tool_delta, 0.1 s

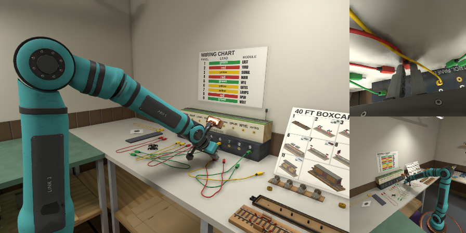R 191 396 910, 54 71 46, -65 1 76, 11. Camera 417, 0 21 98, 100 0 0

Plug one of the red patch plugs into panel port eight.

R482498486500500500489
